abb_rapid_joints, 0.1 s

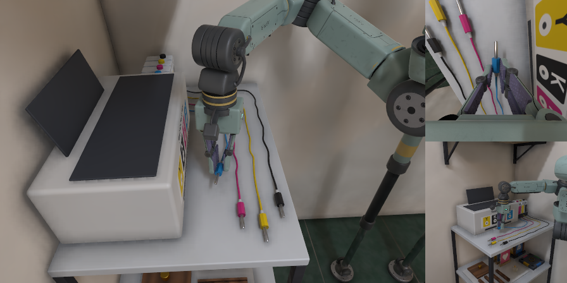R joints 64 108 -80 120 -68 86 -18, 631 15 52, 3 6 -100, 97 -24 1, 14. Torso joints 571. Camera 634 463 479, 2 -77 -63, -100 2 -5
MoveAbsJ [63.6,108.4,-79.5,120.4,-68.5,85.9,-17.6], vmax, fine, tool0;
g_MoveTo 14.4;
Set_torso [570.9];

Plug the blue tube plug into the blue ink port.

MoveAbsJ [68.2,107.7,-76.6,121.1,-68.3,88.3,-5.1], vmax, fine, tool0;
g_MoveTo 0.0;
